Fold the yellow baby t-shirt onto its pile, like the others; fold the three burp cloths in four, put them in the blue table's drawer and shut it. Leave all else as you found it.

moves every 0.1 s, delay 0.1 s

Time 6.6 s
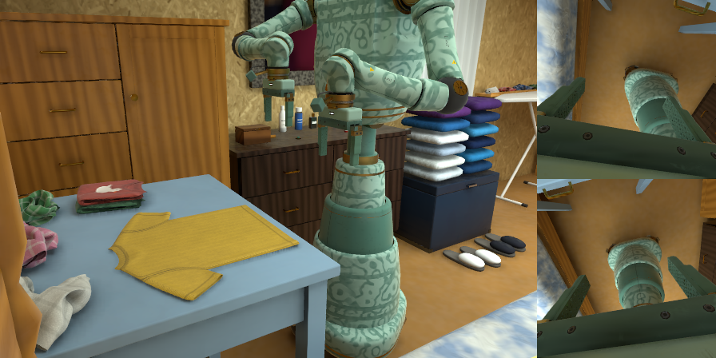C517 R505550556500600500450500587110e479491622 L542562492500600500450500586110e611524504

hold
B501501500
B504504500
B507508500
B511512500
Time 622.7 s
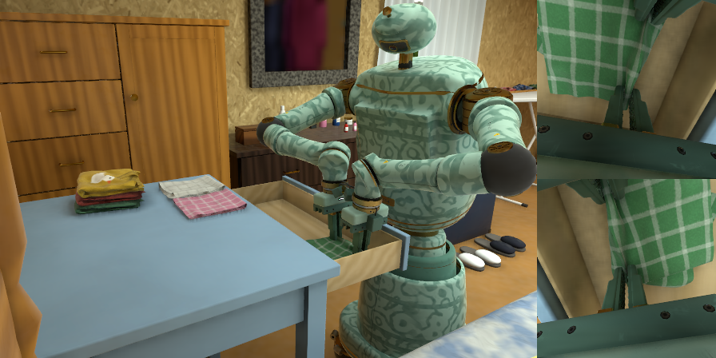C517 R543619497504600492413500450007e501557561 L555619476496600508587500550010e601547417

hold
R499493500 L499494500
R497486499500499500500 L497487499
R494479498 L494479497
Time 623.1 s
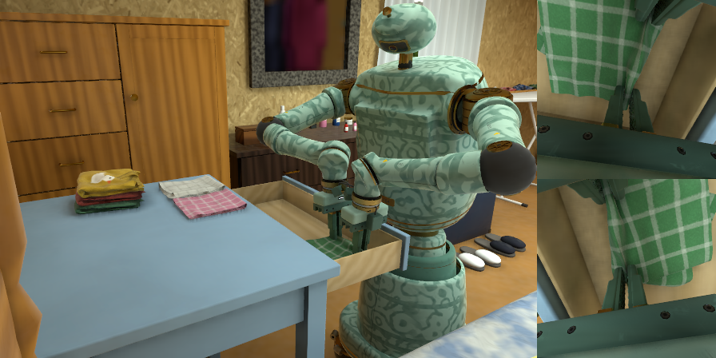C517 R542618497504600492413500450006e501557561 L555618476496600508587499550010e601547417

R492475497 L492474497
R491472497501500500500 L491472497
R490471497 L490472497
R489472497 L488472496
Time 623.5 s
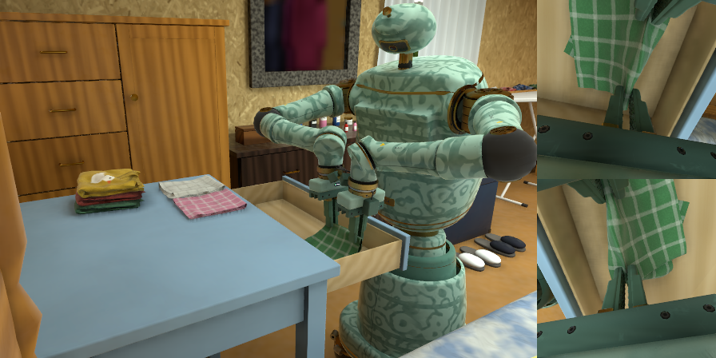C517 R539606496505600493414500450006e498547561 L551606475496600508587500550010e600539417

R488473496 L488473497
R488473497 L488472497
R488473497 L488472497
R488473498 L488472497
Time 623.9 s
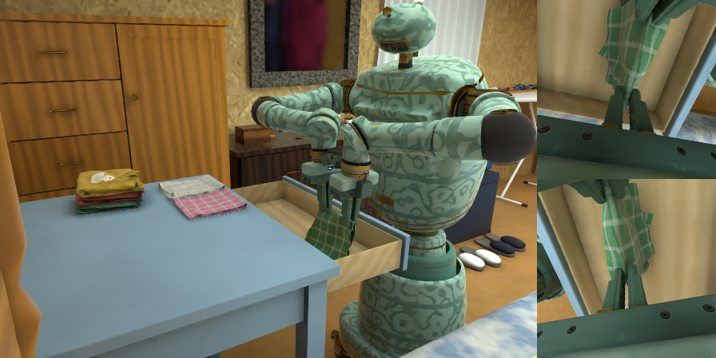C517 R534596494505600492414500450006e497541561 L546596473496600508587500550010e598533417

R488473498 L488473498499499501500
R488473498 L488473499
R487472499e499485502 L488472499
R487473500 L488473499
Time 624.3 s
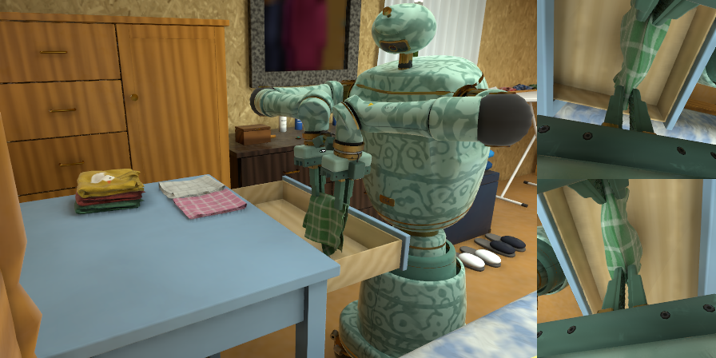C517 R529585493505600492414500450006e496533563 L541585472495600507586501550010e596526419

R487473500 L487473500
R487473500 L486472500
R488473500 L487473501
R488475501 L488475501
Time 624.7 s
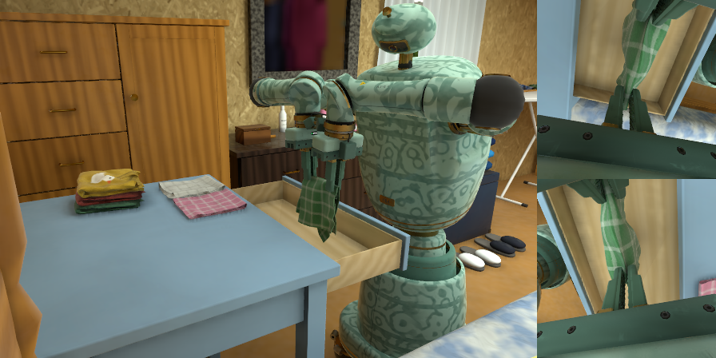C517 R523572493505600492414500450006e496525565 L535572472495600507587500550010e593517422

R489478501 L490477501
R491483501 L492482501
R494487501 L494488501
L497493501
